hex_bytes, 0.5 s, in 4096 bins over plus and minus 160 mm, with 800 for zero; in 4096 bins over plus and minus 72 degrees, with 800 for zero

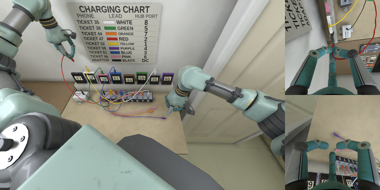R 150 509 319, -12 99 1, -99 -12 7, 23, tips 0 -20 132, 17 10 132, -17 10 132. L -396 327 550, 2 100 7, 33 6 -94, 0, tips 0 8 146, 6 -4 146, -7 -4 146. Base. Head 33 50. Camera 598, 0 77 64, 100 0 0

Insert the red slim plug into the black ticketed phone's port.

84E81F82689C7FC807D5D80080080080080080080080080074E793AC07F67B773DFF2800800800800800800800800800800800800800800
